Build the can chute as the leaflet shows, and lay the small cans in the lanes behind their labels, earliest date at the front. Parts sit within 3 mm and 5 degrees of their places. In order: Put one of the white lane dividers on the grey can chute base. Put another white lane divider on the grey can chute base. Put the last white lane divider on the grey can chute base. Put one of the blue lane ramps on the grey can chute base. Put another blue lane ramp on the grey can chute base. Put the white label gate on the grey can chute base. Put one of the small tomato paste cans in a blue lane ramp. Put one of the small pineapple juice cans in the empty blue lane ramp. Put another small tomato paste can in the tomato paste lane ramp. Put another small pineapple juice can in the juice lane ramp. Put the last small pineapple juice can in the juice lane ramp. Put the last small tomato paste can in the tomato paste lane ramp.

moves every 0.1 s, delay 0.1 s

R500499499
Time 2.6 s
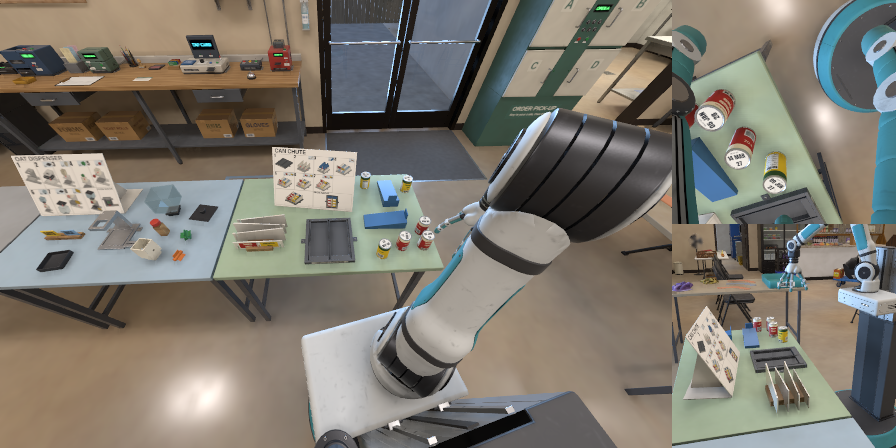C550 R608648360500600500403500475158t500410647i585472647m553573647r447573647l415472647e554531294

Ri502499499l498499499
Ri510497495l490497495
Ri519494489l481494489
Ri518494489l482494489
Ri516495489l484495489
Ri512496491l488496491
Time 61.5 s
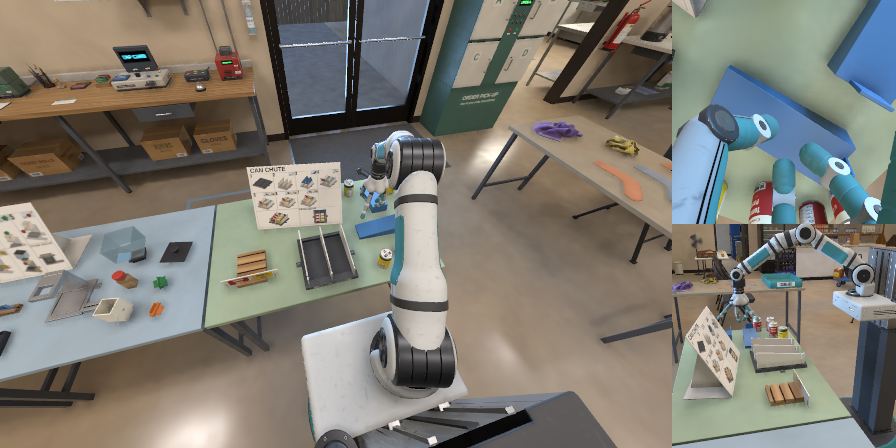C550 R544680436500600499596500471024t500479647i612463630m512516647r488516647l387463629e540568347

R514501515501530500500
R514502515500530500500
R514502515500529500500
R514503516501529500500
R514504515501529500500
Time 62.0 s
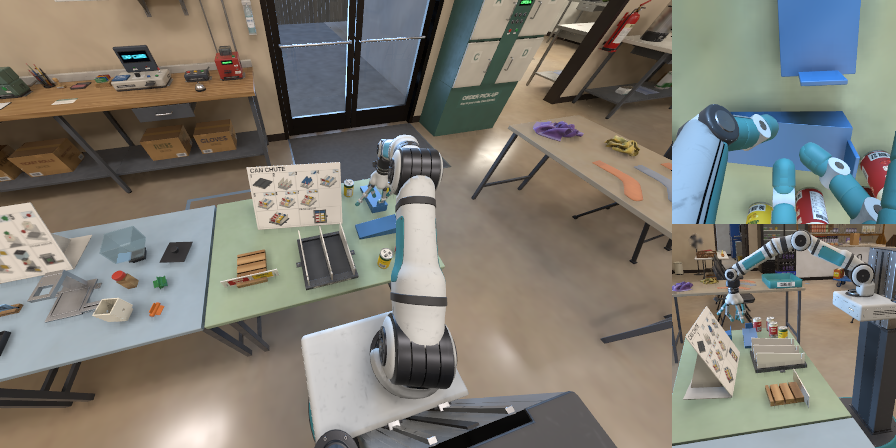C550 R552682445500600499566500425024t500479647i612463630m512516647r488516647l387463629e544577352

R514506515500528500500
R513508514500526500500
R511510512500522500500
R508512509501517500500
R505514505501510499500
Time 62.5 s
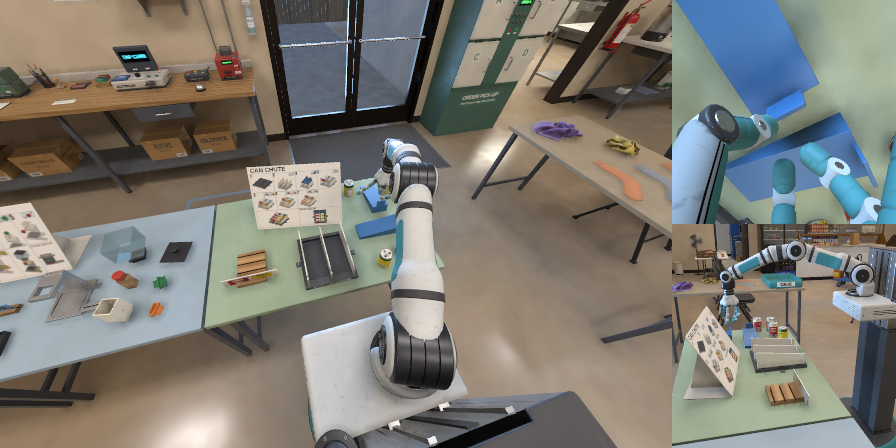C550 R558687452499600499528500404024t500479647i612463630m512516647r488516647l387463629e547589357

R502515501
R500509499500501500500
hold
hold
R500499499
Rt500502500m499499500r501499500
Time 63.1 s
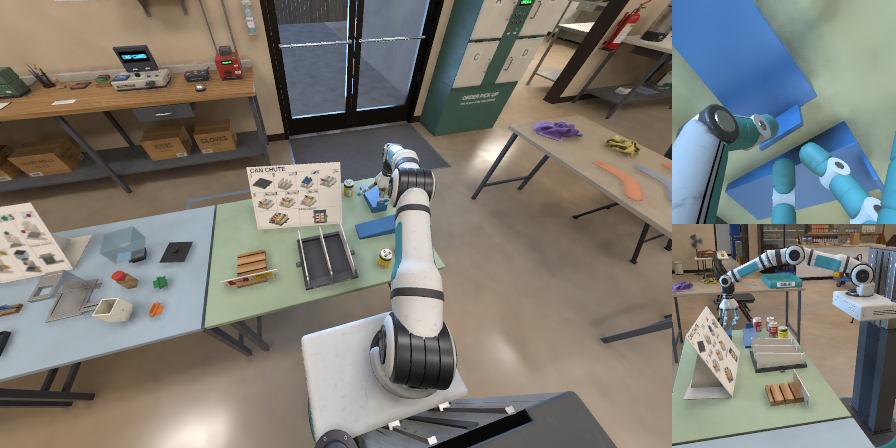C550 R558691452500600499524500403024t500479647i612463630m512516647r488516647l387463629e547593358

R498503499501499500500t500505500m497496500r503496500
R497507498t500505500
R497512498t500505500m497496500r503496500
R499515499t500505500m496496500r503496500
R500513499t500505500m497496500r503496500
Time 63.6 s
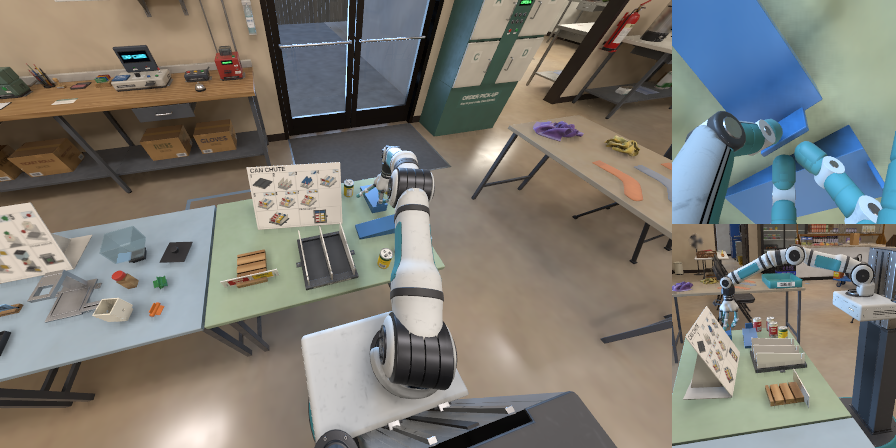C550 R557696452500600500525500403014t500485647i612463630m509512647r491512647l387463629e547595358

R501508499t500506500m496496500r503495500
R501503499t500506500m496495500r504495500
Rt500506500m496495500r505494501
Rt500506496m496495496r505495496
Rt500516488i497501502m490487488r510486487l503501503
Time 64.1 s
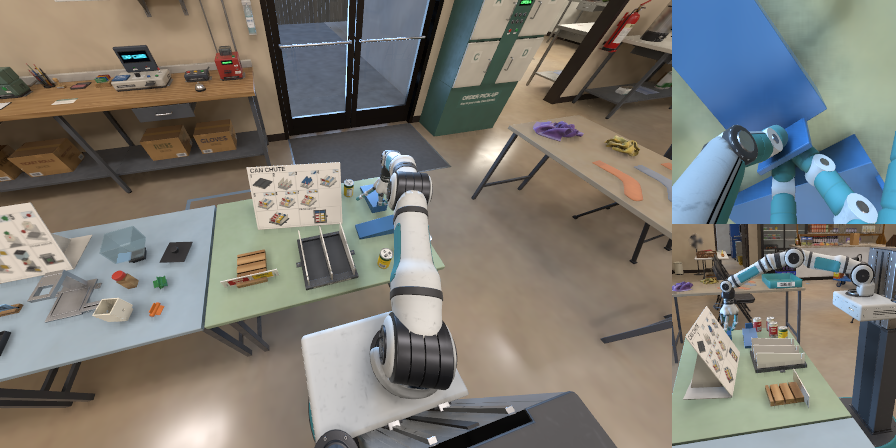C550 R558699452500600500525500403005t500491648i612463630m507509649r493509649l387463629e547596359

Rt500525479i494502505m485480481r515479479l506502505
Rt500527478i494502505m484480481r516478479l507503506
Rt500526480i494502505l506502505
Ri494502505l506502505
Ri494502504m485480483l506502505
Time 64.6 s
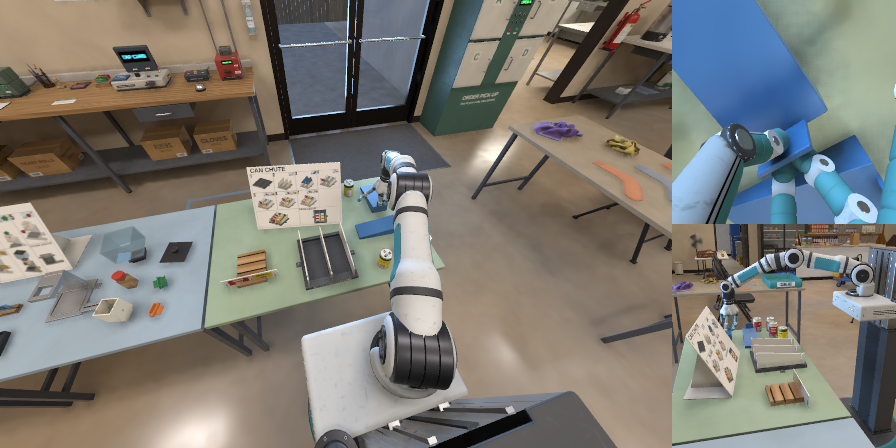C550 R558699452500600500525500403001t500493646i605466635m506507646r494507647l394466635e547596359

Ri494502504l506502504
R499498499i494502504
Ri493502504
R499498498i493502504l504501503
Ri494502503l506502503
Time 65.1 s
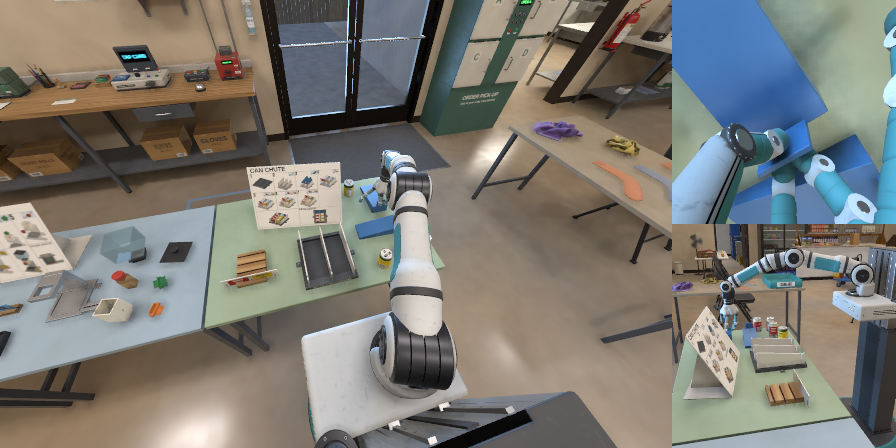C550 R557699452500600500525500403001t500493646i597468641m506507646r494507647l401468640e547596359

Ri495502503l504501502
Rl500500499
R500494499l502501501
R500486499l504501502
R500476499
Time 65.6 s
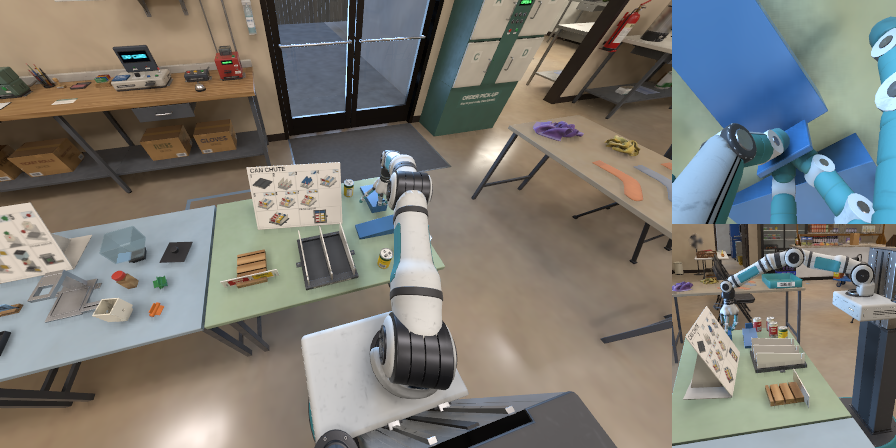C550 R557698452500600500525500403001t500493646i590471645m506507646r494507647l405469642e547595358

R500467499
R501464496500499500500m486481483l502501501
R502466492500497500500
R504469481500491500500
R505471467500484500500
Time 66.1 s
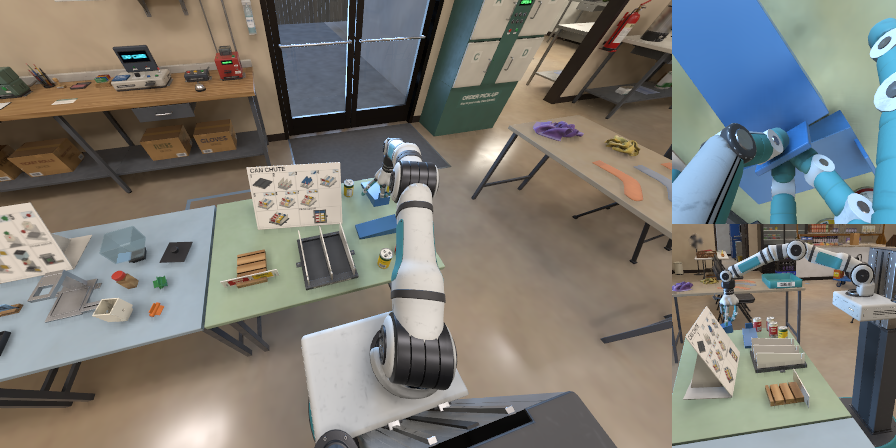C550 R558683451500600500527500404001t500492646i590471645m505507646r494507647l410471645e547585355

R506472456501478500500
R505475452500473500500
R503479452500471500500
R500483455499471500500
R497484458499471500500
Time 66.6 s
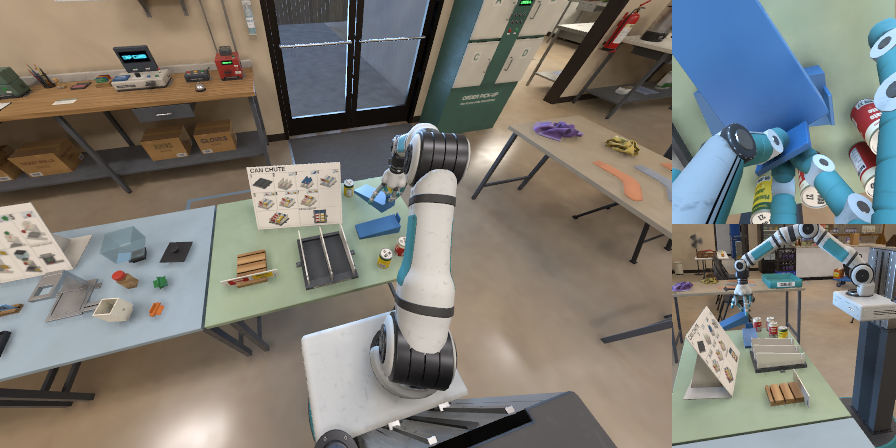C550 R560669427500600501568501426001t500492646i590471645m505507646r494507647l410471645e547555336

R495486462499470500500
R493487465500470500500
R491488468500470501500
R489489471499471501500m486482485r516478480l501500500
R488490474499471500500
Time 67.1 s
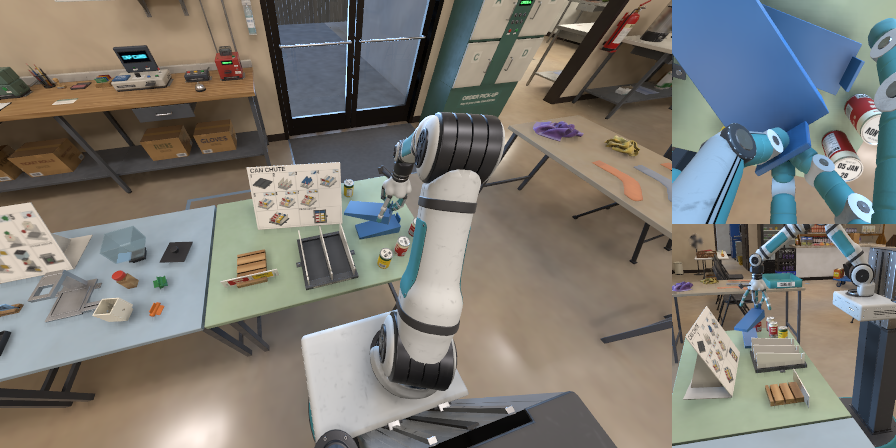C550 R557663410500600501595501468001t500492646i590471645m505507646r494507647l410471645e545544325

R486491477500471500500
R484491480500471500500
R481492482499470500500
R480493485499470501500
R478494488499471501500
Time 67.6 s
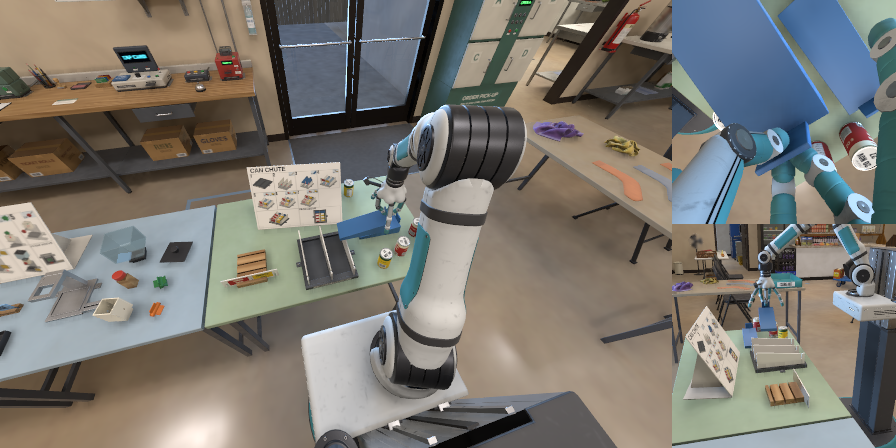C550 R547658398500600500596500528001t500492646i590471645m505507646r494507647l411471645e540537313

R477495490500471501500
R474496492500471500500
R473496496500471500500
R471497498499471501500
R469497501499471501500
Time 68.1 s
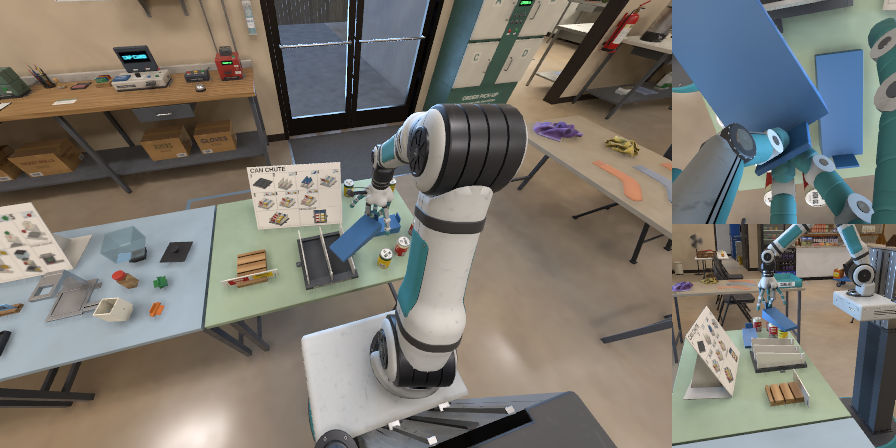C550 R535657394500600500571500570001t500492646i590471645m505507646r494507647l411471645e537535310

R466499504500471501500
R464500507500470501500
R462501511500470501500
R461503514500471500500
R459507517500472500500
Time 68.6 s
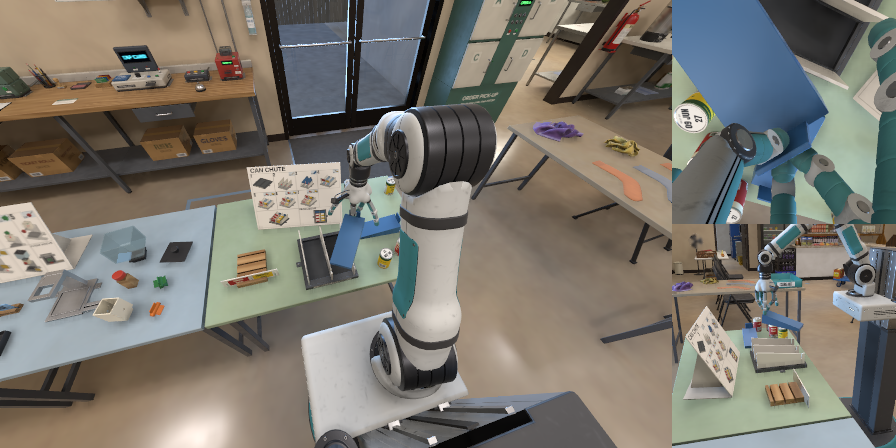C550 R517657397500600500524500597001t500492646i590471645m505507646r494507647l411471645e531537314

R457510520500473501500
R462514520500476501500
R471518516500482501500
R483519511500490501500m487482486r517478479
R493518505500496500500
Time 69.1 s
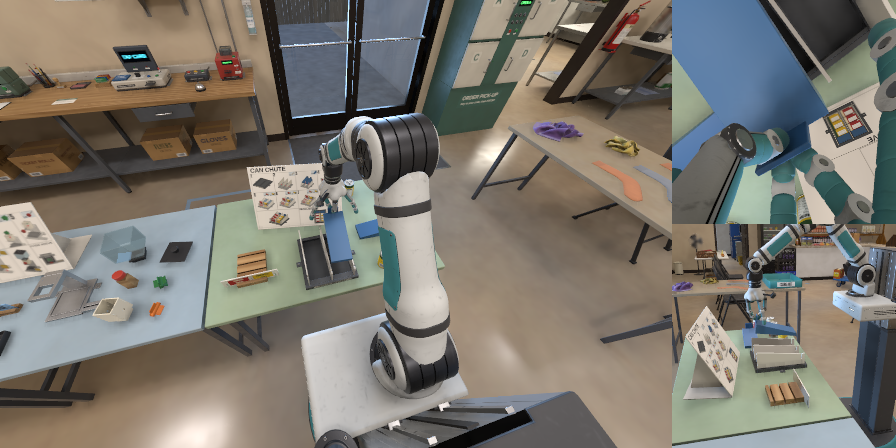C550 R495665408500600499477501597001t500492646i590471645m505507646r494507647l411471645e521548327

R500513501
R501505499
hold
hold
hold
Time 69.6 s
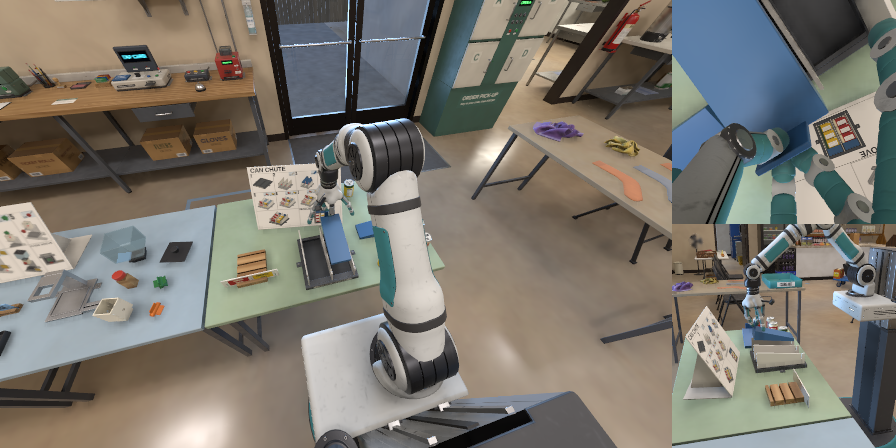C550 R494670409500600499475501597001t500492646i590471645m506507647r494507647l411471645e520549329

hold
hold
R503499500
hold
hold
R501499499
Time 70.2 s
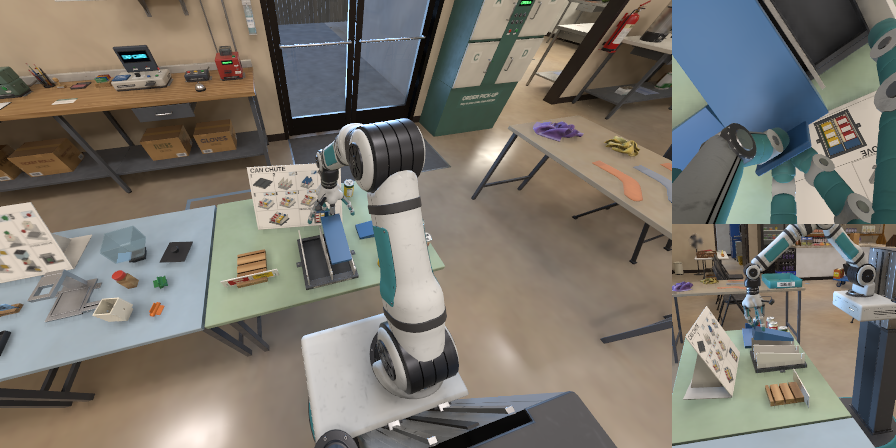C550 R494670409500600499475501597001t500492646i590471645m506507647r494507647l411471645e520549329

hold
R501500499
R502504499500500501500
R502509498501499501500
R502514498
R502517499
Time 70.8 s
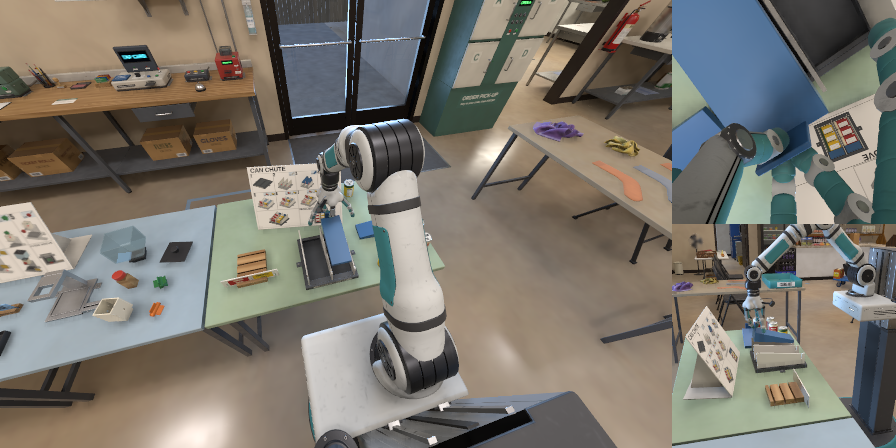C550 R494674409499600500474500597001t500492646i590471645m506507647r494507647l411471645e520550330

R502525499t500526479m487483485r516477478
R502531499500501501500
R503526499499501504500
R504516500499500506500
R504510500499499504500
